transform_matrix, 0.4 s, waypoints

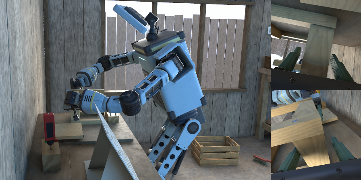R 547 -79 905, 9 95 -29, 100 -10 -2, 72. L 552 71 901, -12 -86 -49, 99 -14 0, 71. Base. Camera 633 1912 1405, -22 -95 -21, -97 22 2
right matrix: 0.044 0.995 0.088 0.547 0.288 -0.097 0.953 -0.079 0.957 -0.016 -0.291 0.905; gripper: 0.072
left matrix: 0.072 0.990 -0.123 0.552 0.482 -0.142 -0.865 0.071 -0.873 0.004 -0.487 0.901; gripper: 0.071
base: 0.000 0.000 0.000

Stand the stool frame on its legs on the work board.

right matrix: 0.047 0.994 0.097 0.547 0.287 -0.106 0.952 -0.079 0.957 -0.017 -0.291 0.905; gripper: 0.038
left matrix: 0.072 0.990 -0.122 0.551 0.482 -0.142 -0.865 0.071 -0.873 0.004 -0.487 0.901; gripper: 0.038
